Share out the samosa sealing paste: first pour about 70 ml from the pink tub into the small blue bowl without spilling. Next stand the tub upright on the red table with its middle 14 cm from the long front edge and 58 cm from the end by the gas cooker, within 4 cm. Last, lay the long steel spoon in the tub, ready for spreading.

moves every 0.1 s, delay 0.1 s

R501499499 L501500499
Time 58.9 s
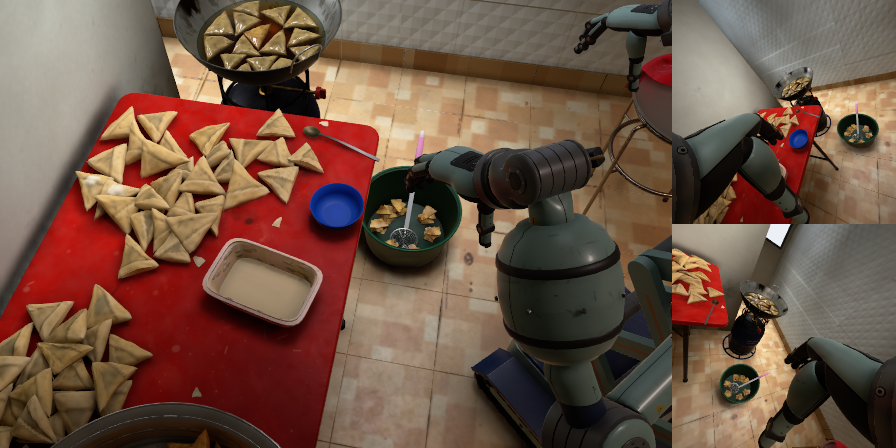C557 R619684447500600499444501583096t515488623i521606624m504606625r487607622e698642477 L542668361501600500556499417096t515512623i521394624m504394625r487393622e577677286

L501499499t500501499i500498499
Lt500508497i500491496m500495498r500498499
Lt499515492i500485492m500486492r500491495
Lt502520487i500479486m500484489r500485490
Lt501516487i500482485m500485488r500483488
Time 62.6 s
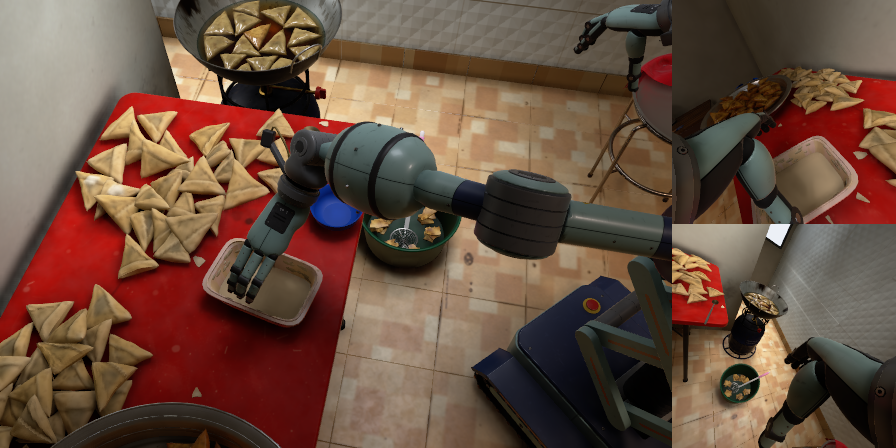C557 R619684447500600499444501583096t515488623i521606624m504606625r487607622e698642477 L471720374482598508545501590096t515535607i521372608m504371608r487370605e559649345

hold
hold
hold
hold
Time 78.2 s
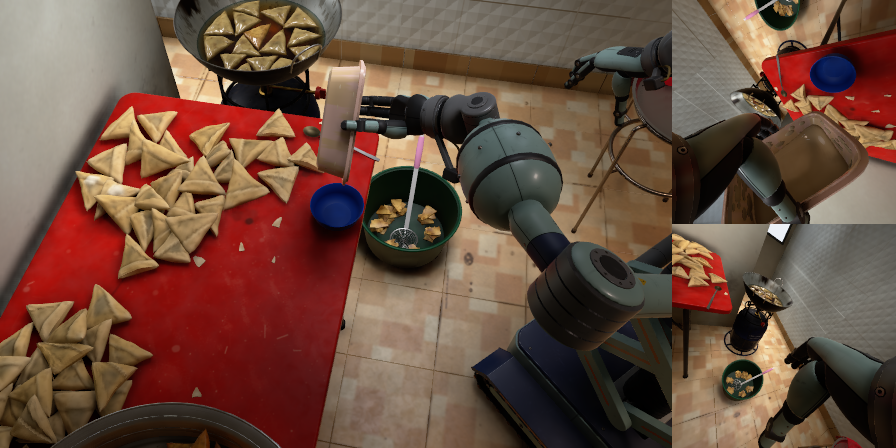C557 R620705446499600500444500583096t515488623i521606624m504606625r487607622e698664477 L505691416400504502496434425096t516513621i521389620m504394626r488392621e568653319

L516438498502501511500
L501544496499500490500
L485578497498499485500
L494491498500499503500i500507502m501513501r502510503
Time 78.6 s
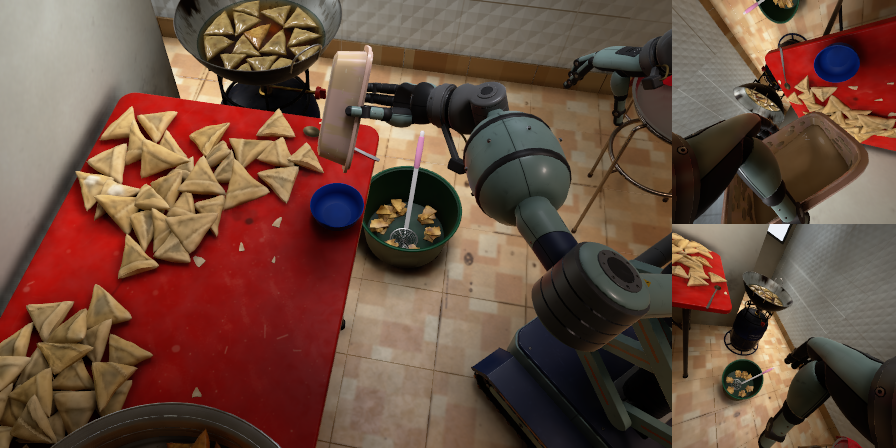C557 R621705446499600500444500583096t515488623i521606624m504606625r487607622e698664477 L507684416400500503498435424096t516513621i521389620m503394626r488392621e569652318

L514418498502500516500e513476500
L512476497501500504500e500495509
L492575497498500485500e483519525
L486553497498499490500
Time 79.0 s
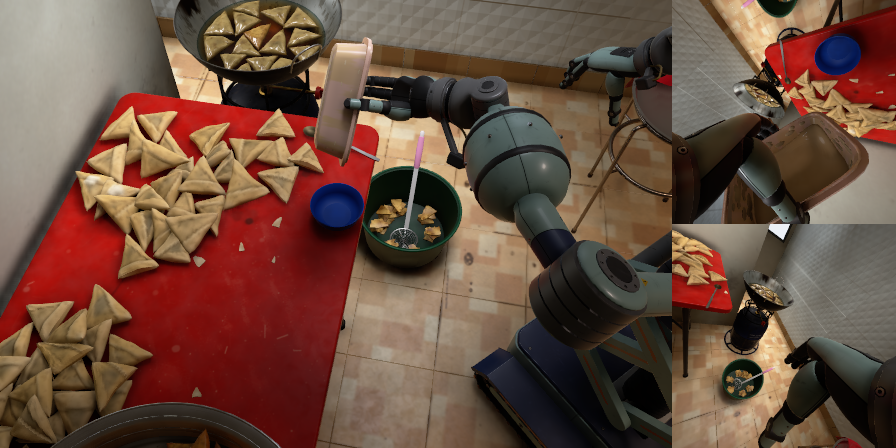C557 R620705447500600499444500583096t515488623i521606624m504606625r487607622e698664477 L507676416400495503501435424096t515513621i521389620m504394626r488392621e570650317

L504445498501500512500
L516427498502501514500
L505521496500500495500
L486583497498499484500e483520525
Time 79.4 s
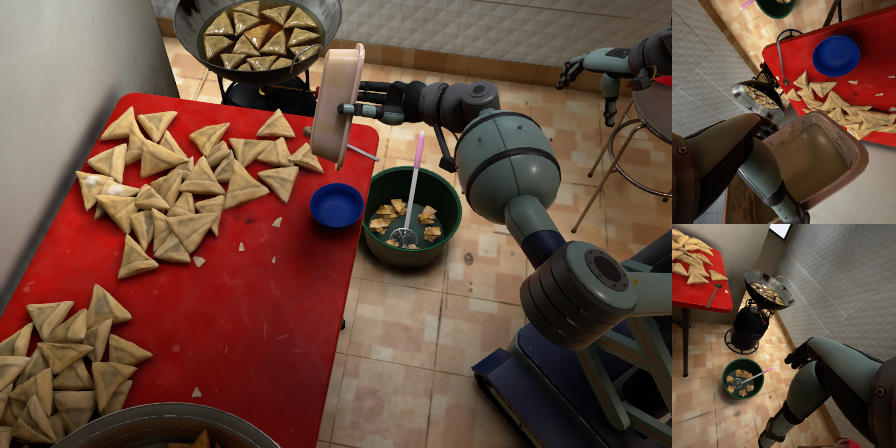C557 R619706448500600499444501583096t515488623i521606624m504606625r487607622e698664477 L506675417400493503502435424096t516513621i521389620m504394626r488392621e571649316

L491513498499499498500e496501513
L512421498502500516500e513477500
L515456497502501508500e505486507
L496564497498500487500e486514524
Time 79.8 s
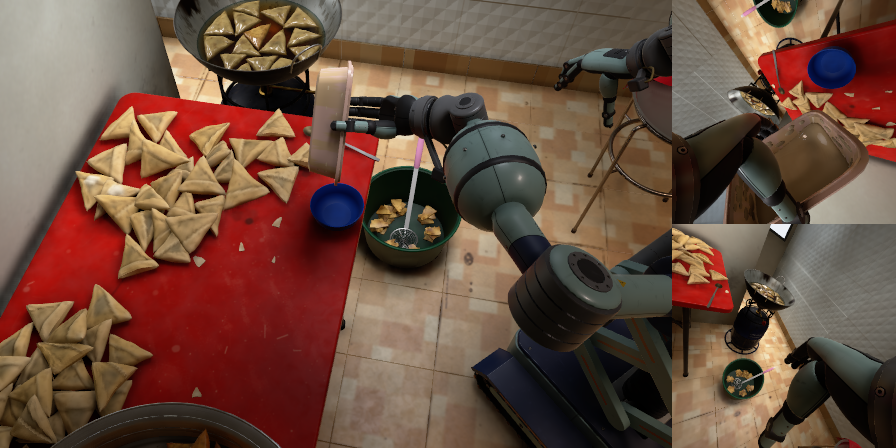C557 R617707448501600499444502583096t515488623i521606624m504606625r487607622e698664477 L504679417400495503501435424096t516513621i521389620m504394626r488392621e571650317

L484567498497499487500e486514522
L499467498501499507500
L516419498503500516500
L509498496500500500500
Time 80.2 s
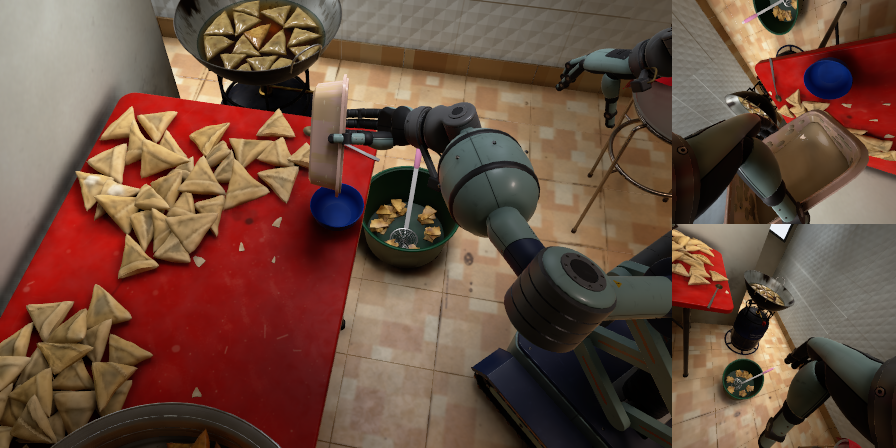C557 R617707448501600499444502583096t515488623i521606624m504606625r487607622e698664477 L502687417400501502498434425096t516513621i521389620m505394626r488392621e569652318

L488582497497500484500
L488534498499499494500e493506515
L508430498502500514500e511480500
L516439497502501511500
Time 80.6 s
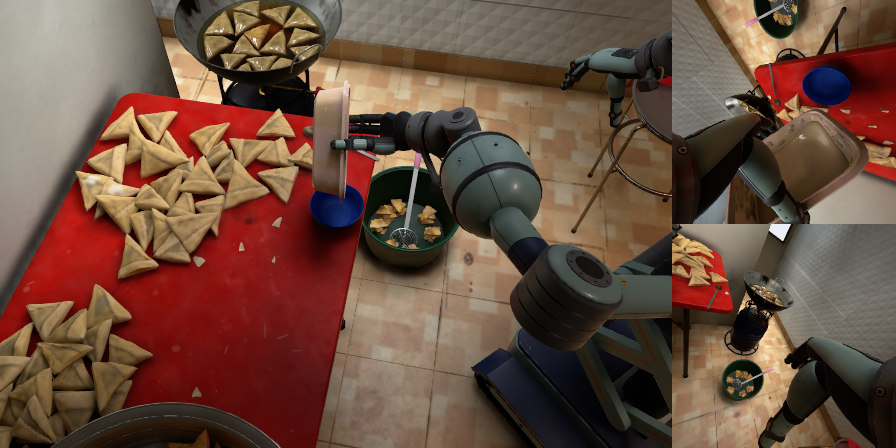C557 R618706447501600499444501583096t515488623i521606624m504606625r487607622e698664477 L502694416400505502495434425096t516513621i521389619m505394626r488392621e568654319

L501543496499500490500
L485578497498499485500
L495490499500499503500
L514418499502500516500e513476500
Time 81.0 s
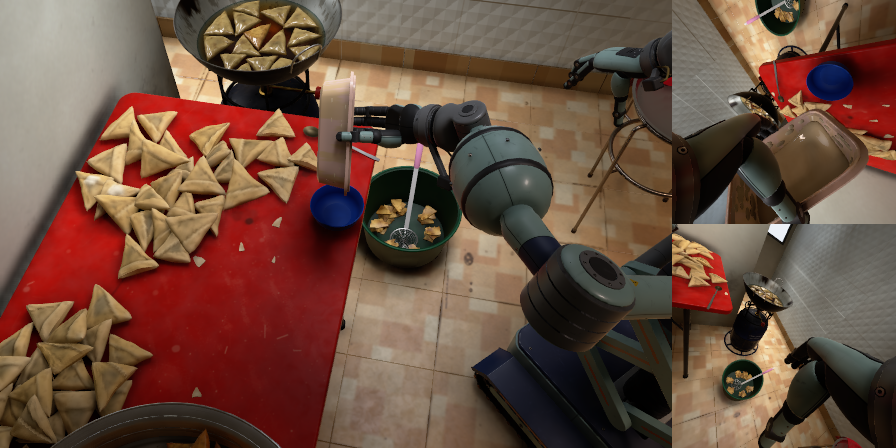C557 R619705446500600500444500583096t515488623i521606624m504606625r487607622e698664477 L503694415400506502494434425096t516513621i521389620m505394626r488392621e568654319

L513476497501500504500e500495509
L491580496498500484500e482521526
L477600498497499481500
L487550500498500491500
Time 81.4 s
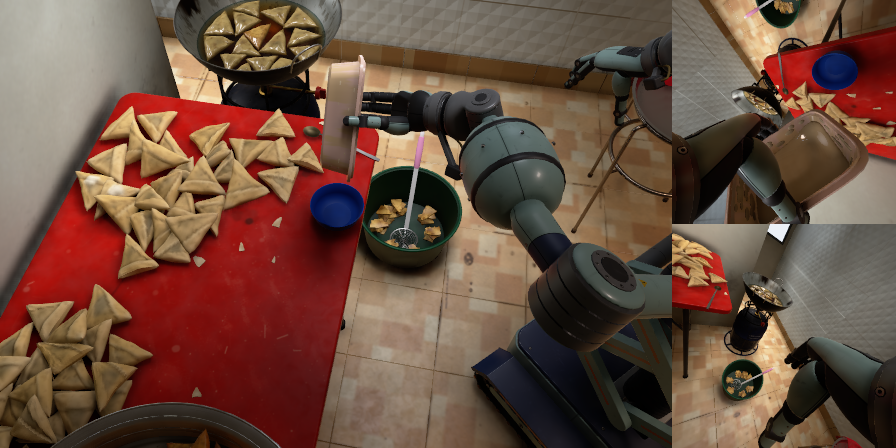C557 R620705446499600500444500583096t515488623i521606624m504606625r487607622e698664477 L505690416400504503496435425096t516513621i521389620m504394626r488392621e568653319

L503505500
Lt496488502i499507503m500514501
hold
hold
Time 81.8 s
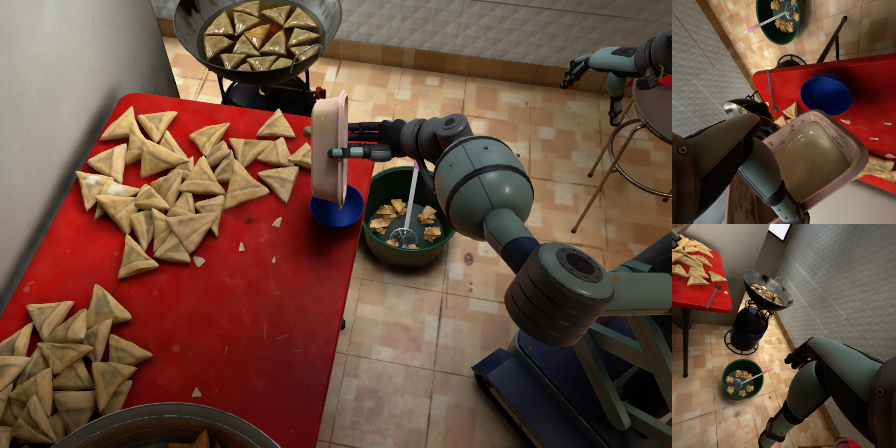C557 R620705447500600499444501583096t515488623i521606624m504606625r487607622e698664477 L502702416401511503491434426096t516513621i521389620m504394626r488392621e566656321

L498502500
L501499499
L501499497
L498502497
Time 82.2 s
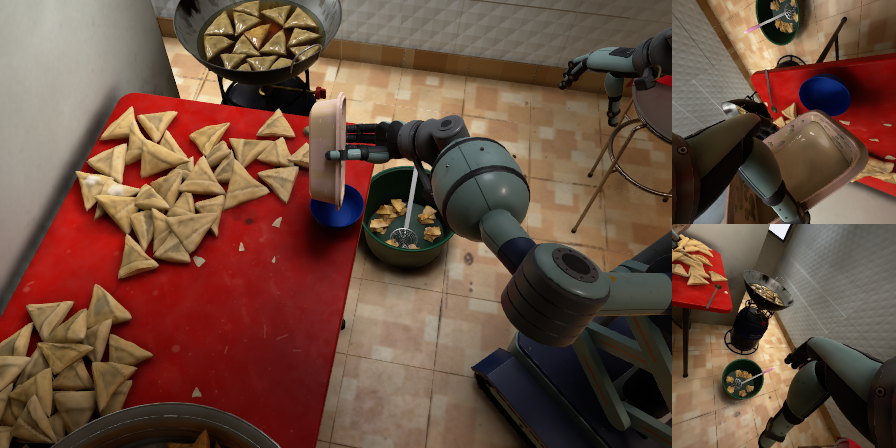C557 R619706447500600499444501583096t515488623i521606624m504606625r487607622e698664477 L501704417401512502490434426096t516513621i521388620m504394626r488392621e566656321

hold
hold
hold
hold
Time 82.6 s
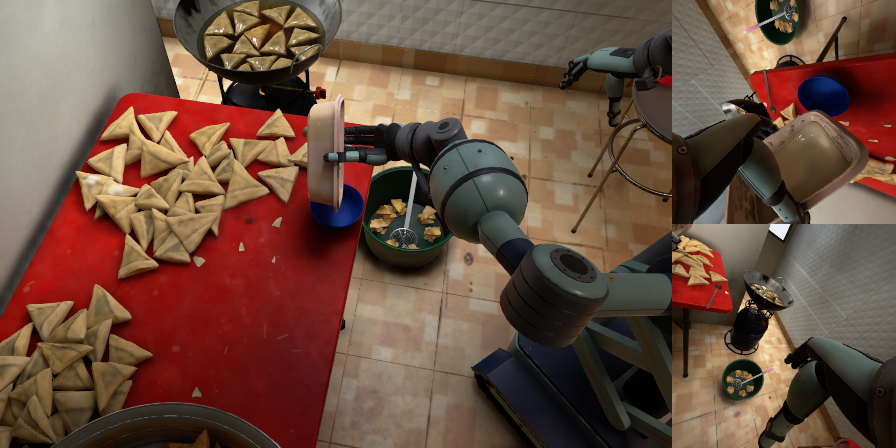C557 R619706447500600499444501583096t515488623i521606624m504606625r487607622e698664477 L500705417401512502490434426096t516513621i521388620m504394626r488392621e566657321

hold
L508500498501502511500
L515501497501505522500
L518500496502506526500
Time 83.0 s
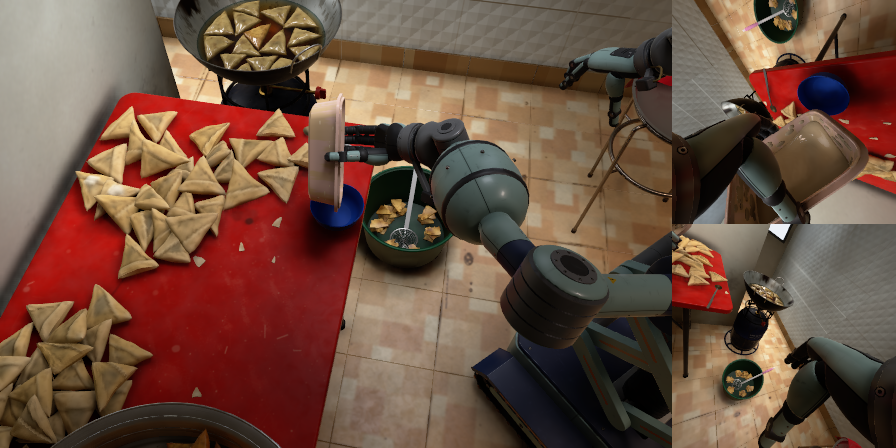C557 R619706447500600499444501583096t515488623i521606624m504606625r487607622e698664477 L501705417400506504493434426096t516513621i521388620m504394626r488392621e565658320

L519461496503504526500
L521407497504502527500e507485494
L518402497503501521500e509479497
L502496497500500501500t494487503i501508503r500509503
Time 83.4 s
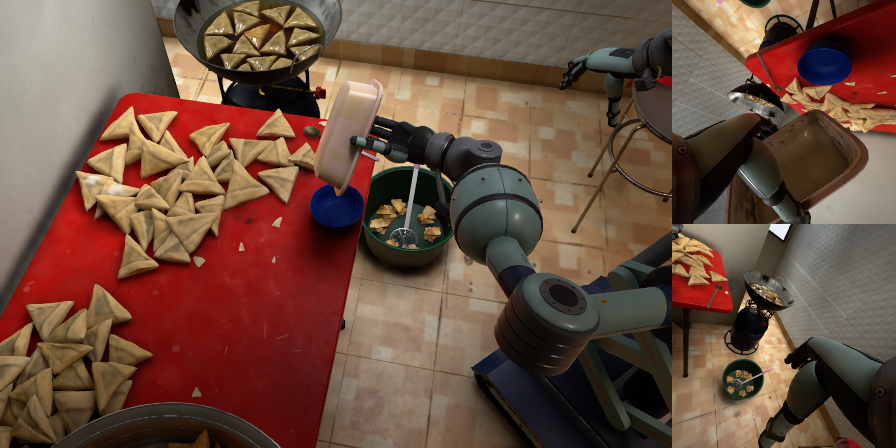C557 R618706447500600499444501583096t515488623i521606624m504606625r487607622e698664477 L509687416405469509513437423096t517513621i521388620m504394626r488392621e566662314

L485586499497500484500
L489548498498499491500
L508441497502500512500
L517418496503500515500
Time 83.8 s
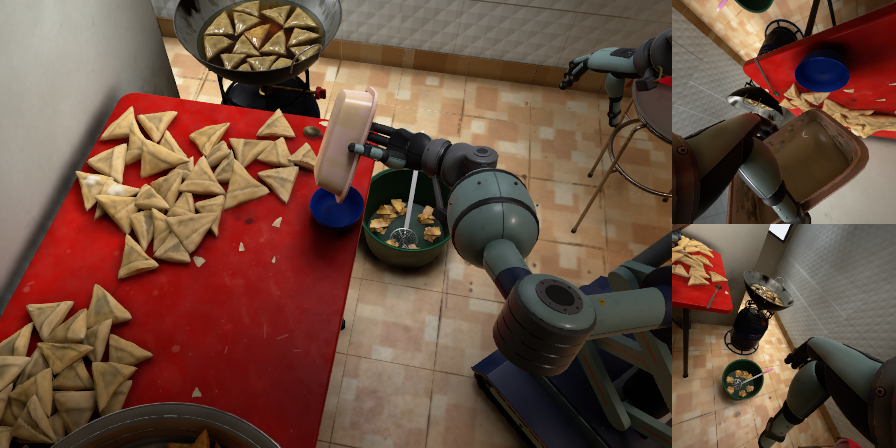C557 R618706447501600499444501583096t515488623i521606624m504606625r487607622e698664477 L507697416404475509510436424096t516515621i521389620m505394626r488392622e565665316

L503513496500500497500
L485589499497500483500t494485502i500506502r501509502e486516526
L490532499498500494500e494504515
L510425497502500515500e507480501
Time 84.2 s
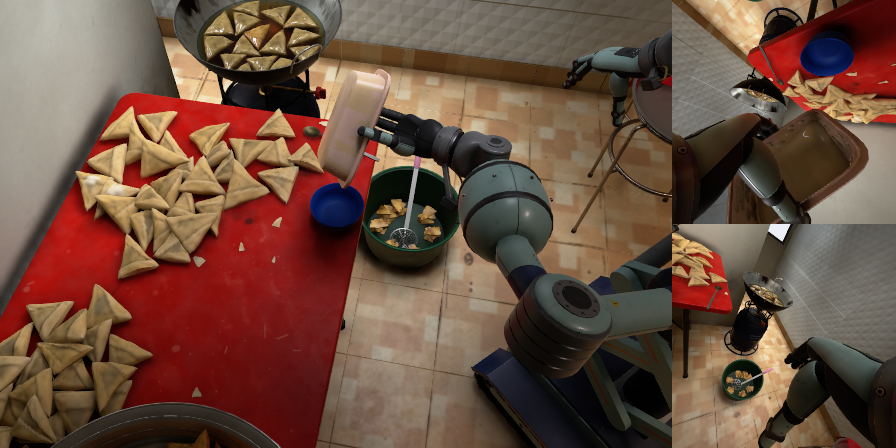C557 R619705447500600499444500583096t515488623i521606624m504606625r487607622e698664477 L509694416404473509510436423096t516515621i521388620m504394626r488392622e565664316

L516432495502500513500i500509504m500516502r501510503
L500534496499500492500
L484589499497499483500
L493511499500499499500
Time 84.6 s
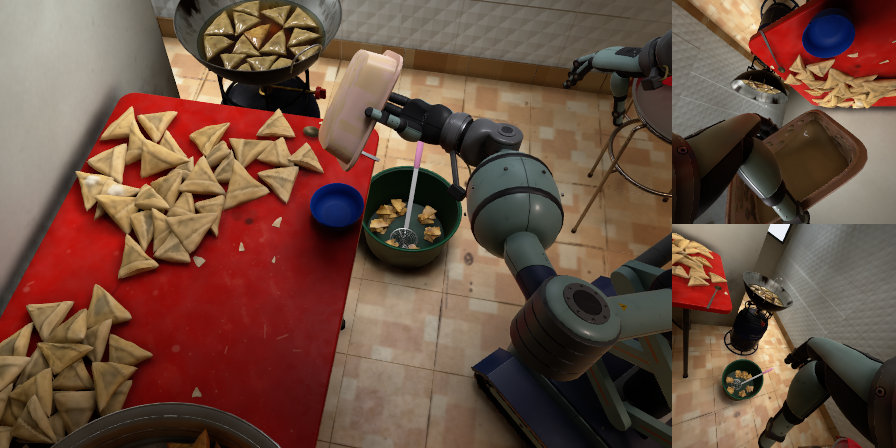C557 R620705446499600500444500583096t515488623i521606624m504606625r487607622e698664477 L511684416406467510514438423096t516512621i521387620m504394626r488392621e566662314

L514414497503500517500e509478499
L514447495502500509500e504486504
L495555497498500488500e491507521
L483581500497500485500
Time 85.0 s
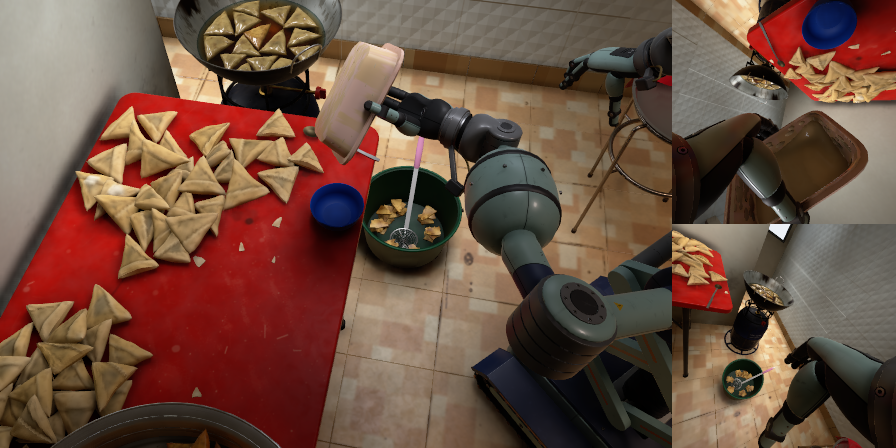C557 R620705447500600499444501583096t515488623i521606624m504606625r487607622e698664477 L512675416408462509518440422096t515513621i521388620m504394626r488392622e567661313

L497488499500500503500
L516410496503500517500
L513466494501500506500
L491574497498500485500
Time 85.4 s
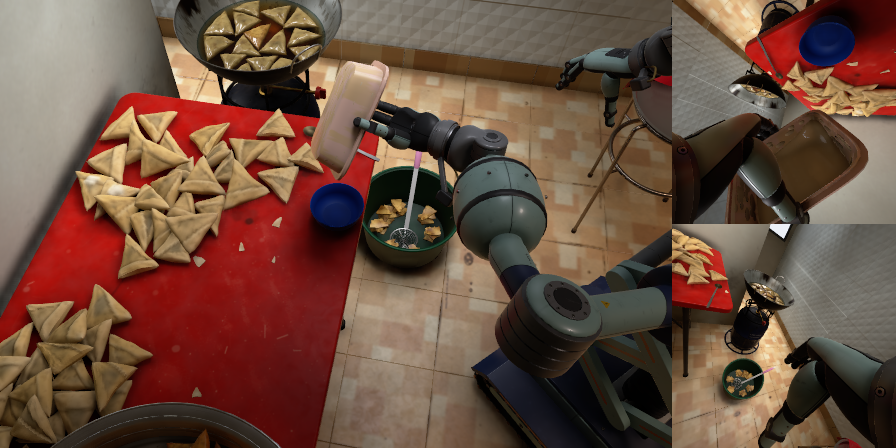C557 R618706447501600499444501583096t515488623i521606624m504606625r487607622e698664477 L510678417408463509517439422096t515513621i521388620m504394626r488392622e567661313

L484569500497499487500
L501465499501499508500t496487502i500507502e502489506
L518410497503500517500
L509488494501500501500
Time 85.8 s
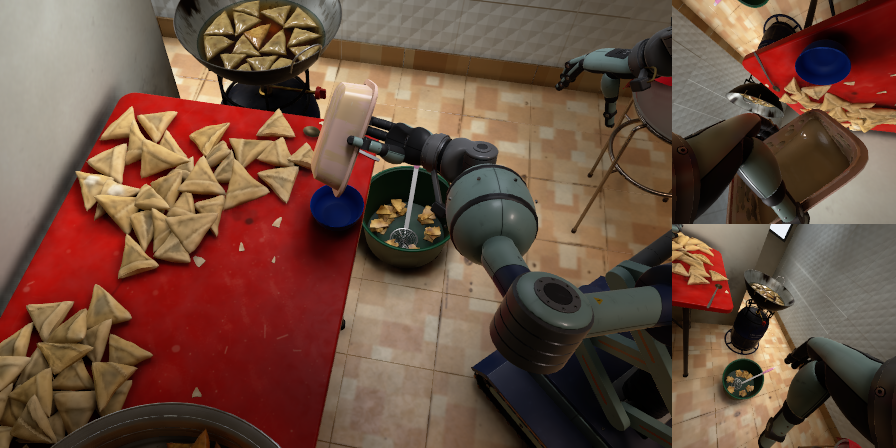C557 R617707448501600499444502583096t515488623i521606624m504606625r487607622e698664477 L508689417405469509513437423096t515513621i521388620m504394627r488393622e566663315

L487585498497500483500
L486553499498500491500
L506444498501500512500e505484502
L517418496502500515500
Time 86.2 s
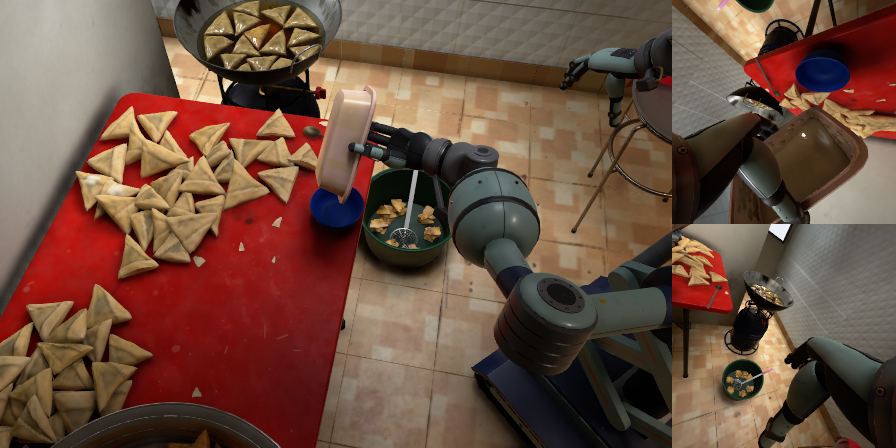C557 R618706447501600499444501583096t515488623i521606624m504606625r487607622e698664477 L507697416404475509510436424096t516513621i521388620m505394627r488393622e565664316

L504512495500500497500
L485590499497500483500
L489533499499499494500
L511426497502500515500e507481501
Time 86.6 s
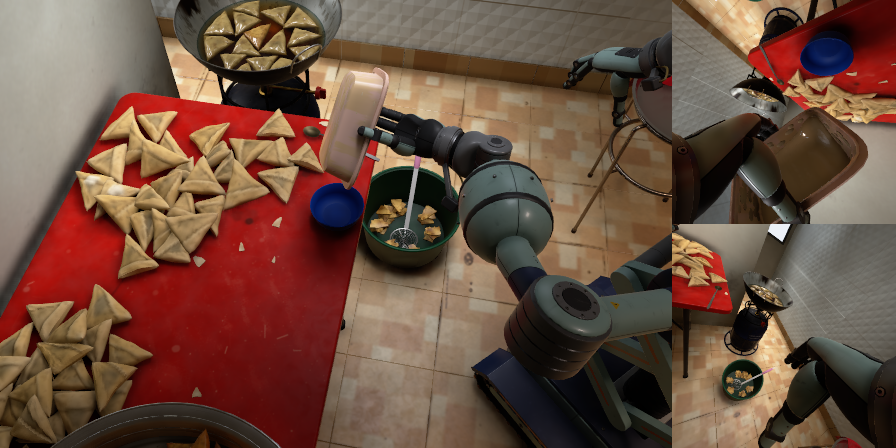C557 R619705447500600499444500583096t515488623i521606624m504606625r487607622e698664477 L509694416404473510510436423096t516513621i521388620m504394627r488393622e565664316

L517431495502500513500
L500535495499500492500
L483588499497500483500
L493511500499499499500
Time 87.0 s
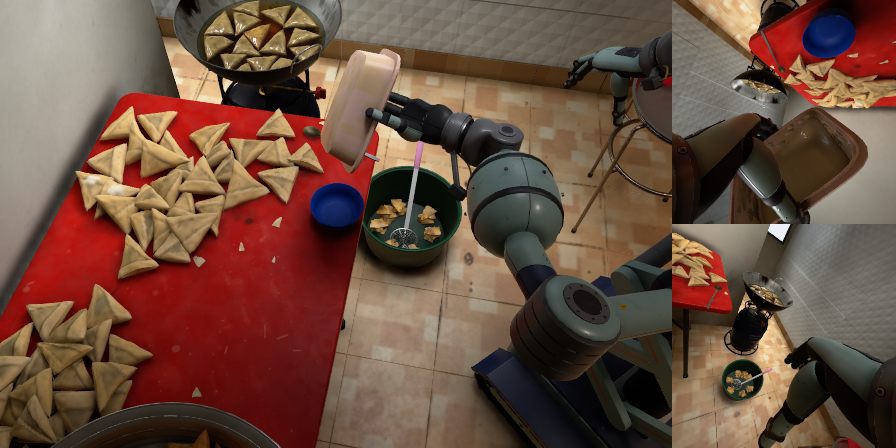C557 R620705446499600500444500583096t515488623i521606624m504606625r487607622e698664477 L512683416406467509514438423096t516513621i521388620m504394627r488393622e566662314

L514415498502500517500
L515447495502500509500e504486504
L495555496499500488500e490510520
L483581499497499485500
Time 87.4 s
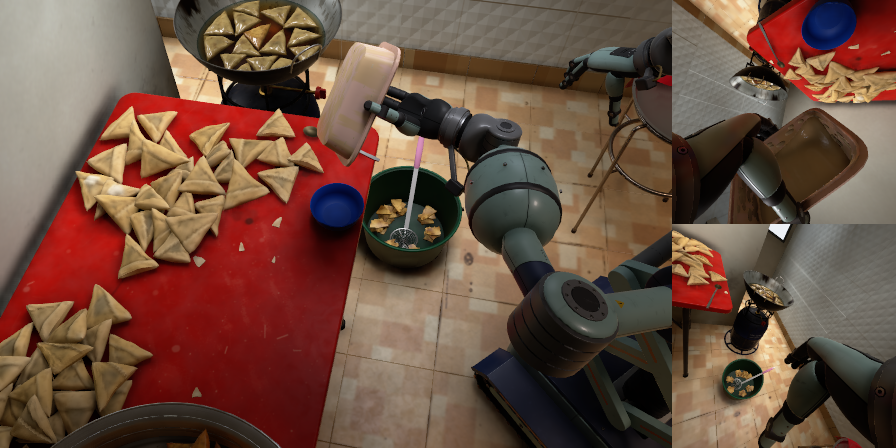C557 R620705447500600499444500583096t515488623i521606624m504606625r487607622e698664477 L513675416408462509517440422096t516513621i521388620m504394627r488393622e567660313

L497487499500500504500
L516410497503500517500i501508503m499515500
L512467494501500505500
L491574497498500485500
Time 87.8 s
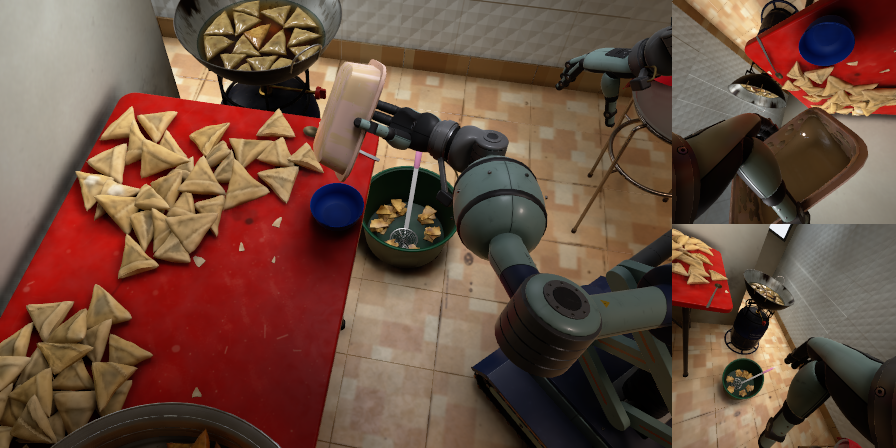C557 R618706448501600499444501583096t515488623i521606624m504606625r487607622e698664477 L510678417408463509517439423096t516513621i521388620m504394627r488393622e567661313

L484569499498500487500e490512521
L501465499501500508500e502491505
L517411496502500517500
L509489495500500501500
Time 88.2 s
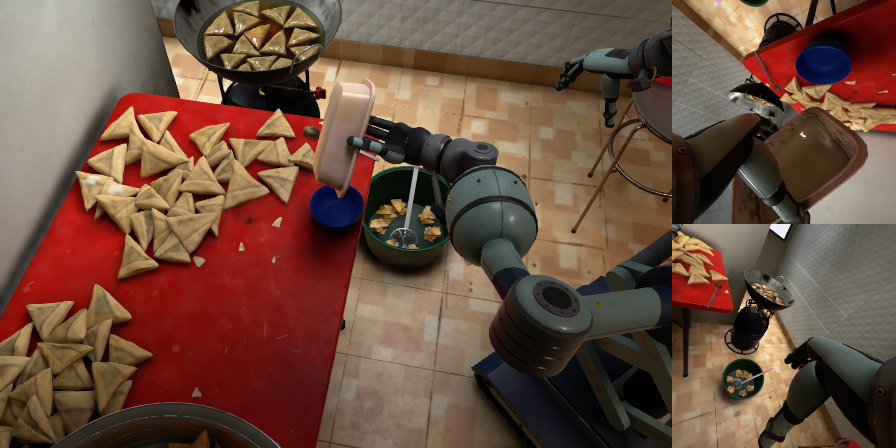C557 R617707448501600499444502583096t515488623i521606624m504606625r487607622e698664477 L508688417405469509513437423096t516513621i521388620m504394626r488393622e565663314

L487586498497499483500
L486553499498499491500
L506444498502500512500e505485502
L518417496503501515500e508480499
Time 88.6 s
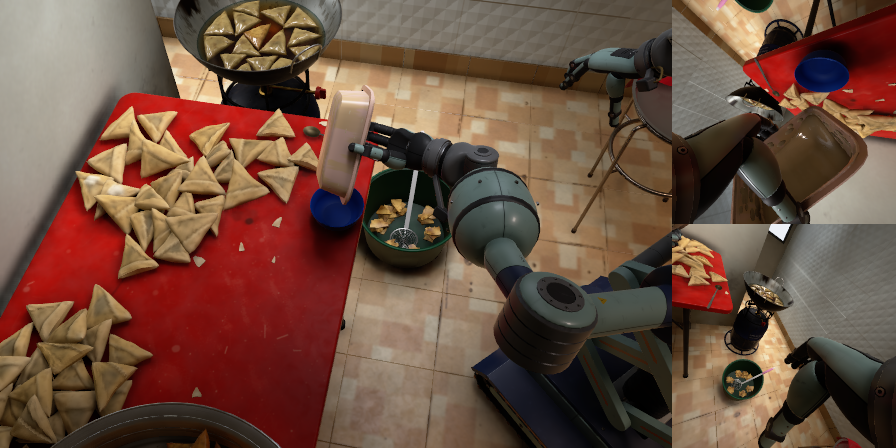C557 R618706447501600499444501583096t515488623i521606624m504606625r487607622e698664477 L507697416404474509510436424096t516513621i521388620m504394626r488393622e564664316

L505512495500500496500e496499514
L483598499497499481500e486515528
L480590501497499483500
L494534499
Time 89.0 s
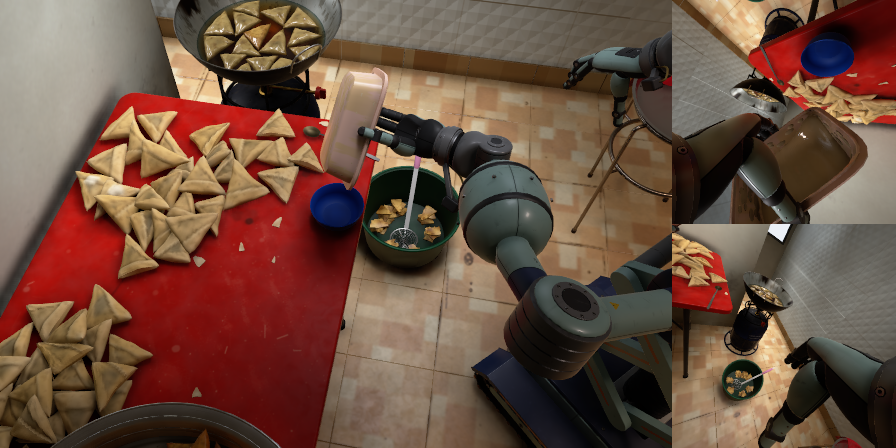C557 R619705446500600499444500583096t515488623i521606624m504606625r487607622e698664477 L508695416404474509510437423096t516513621i521388620m504394626r488393622e564665316

L505498497
hold
hold
hold
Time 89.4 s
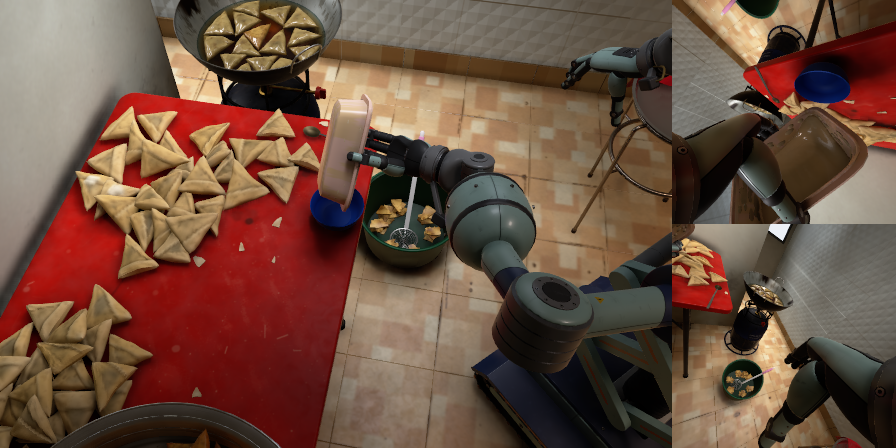C557 R619705447500600499444500583096t515488623i521606624m504606625r487607622e698664477 L507704416403480509506436424096t516513621i521388620m504394626r488393622e563666317

Lt494487502m500514501r502508502
L503495497
L503494497
L502495498
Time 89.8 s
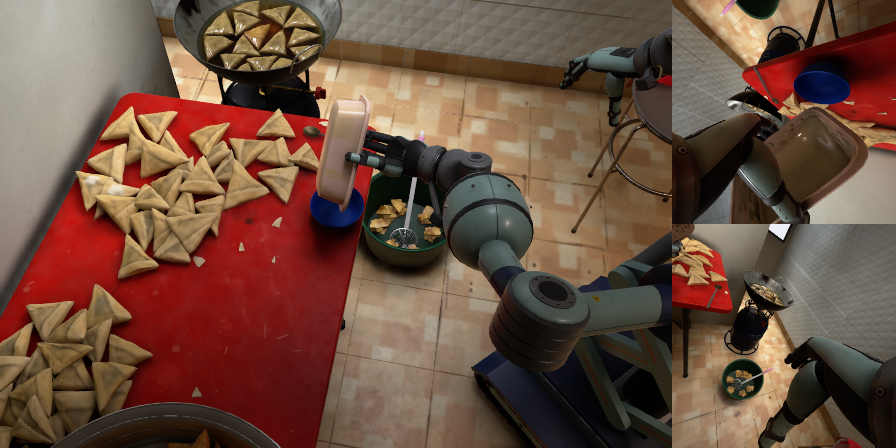C557 R619706447500600499444501583096t515488623i521606624m504606625r487607622e698664477 L507704416402480509506435424096t516513621i522388620m504394626r488393622e563666317

L502496499
L502496498
hold
L501498497
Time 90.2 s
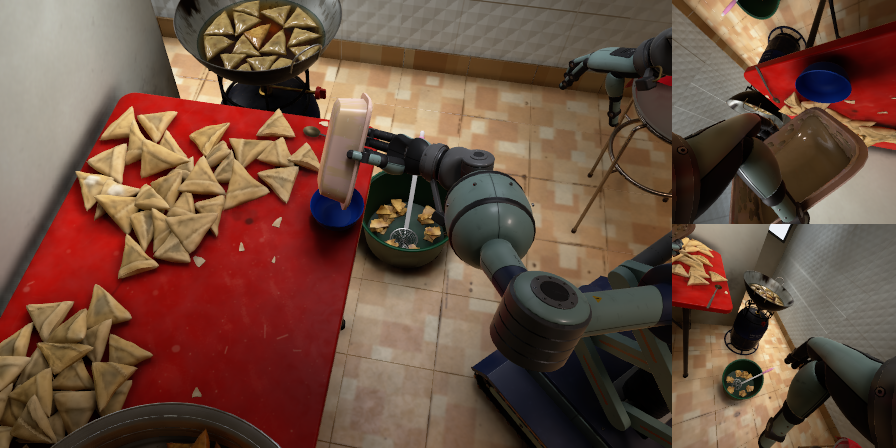C557 R619706447500600499444501583096t515488623i521606624m504606625r487607622e698664477 L508703417402480509506435424096t515513621i522388620m504394626r488393622e564666317

hold
L502499499497501503500t495485503i500510503m500516501r501509502
L506500502492502510500t495484503
L511486503491502518500
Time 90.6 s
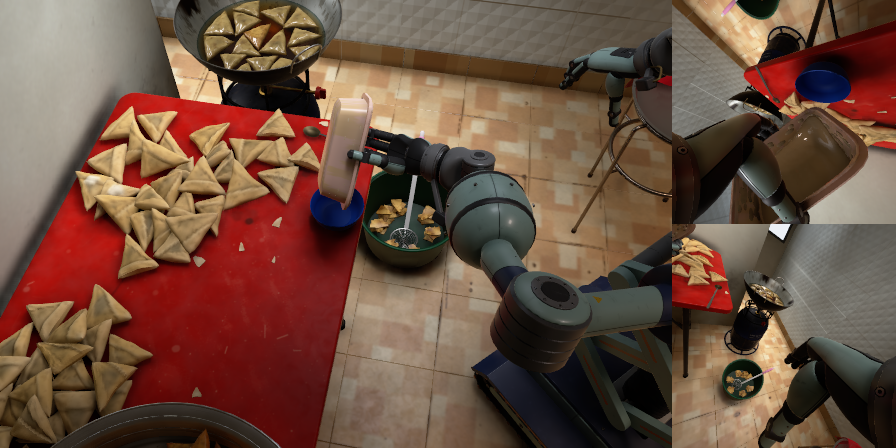C557 R619706447500600499444501583096t515488623i521606624m504606625r487607622e698664477 L508703417403479510506434425096t515513621i522389620m504394626r488393622e564666317

L518448500496501526500t495483503
L516443497500500521500
L500504497500500498500
L491539499498500487500
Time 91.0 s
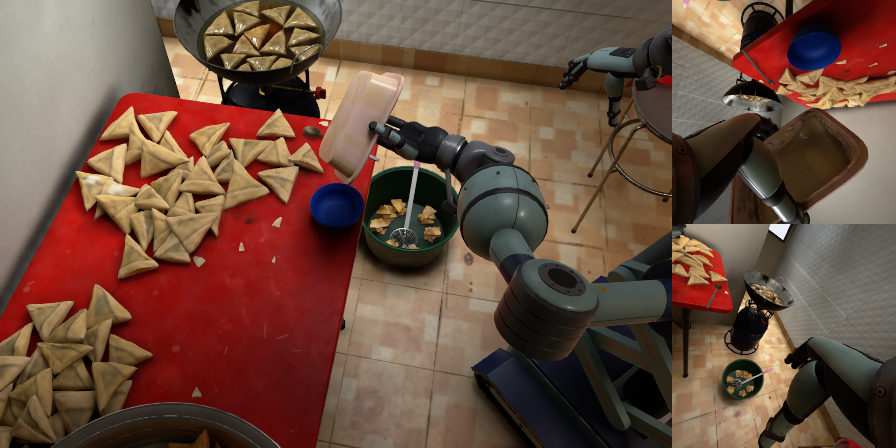C557 R619706447500600499444501583096t515488623i521606624m504606625r487607622e698664477 L514688418413453514525433430096t515514621i522389620m504394626r488393622e565661319

L501494498500500503500
L510459498502500513500
L501503497500500498500
L492537498498500488500t497483503i499509503
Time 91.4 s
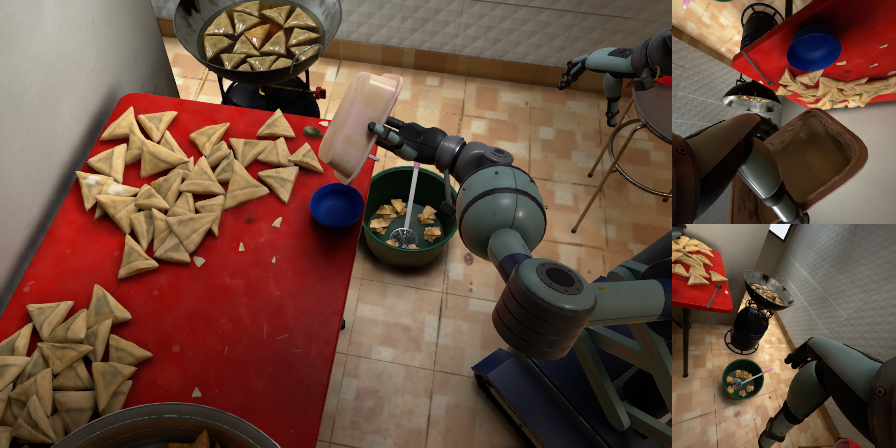C557 R618706447500600499444501583096t515488623i521606624m504606625r487607622e698664477 L513688418413453514524433430096t515514621i522389620m504394626r488393622e565661319

L500494497500500503500
L509459498502500513500
L501502498500500497500
L493536498498500487500
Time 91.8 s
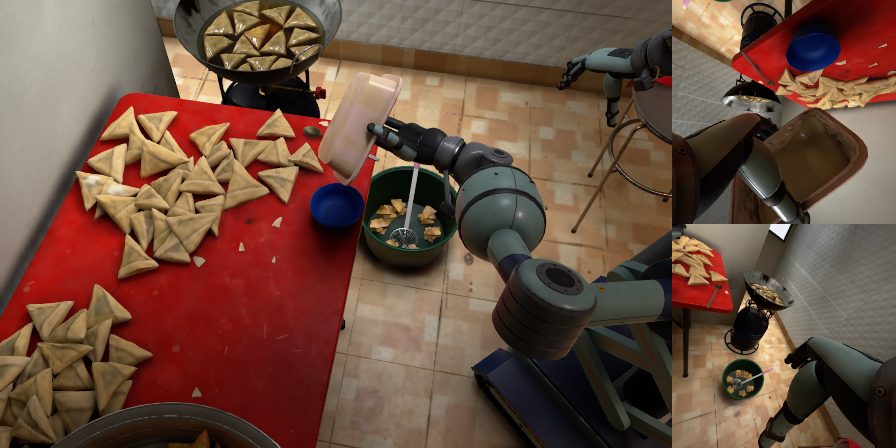C557 R618706447501600499444501583096t515488623i521606624m504606625r487607622e698664477 L513688418413453514525433430096t516513621i521389620m504394626r488393622e565661319

L500494497501499503500e497500510
L508461497502500513500e501493506
L501503498500500498500e498497513
L493536498498500488500
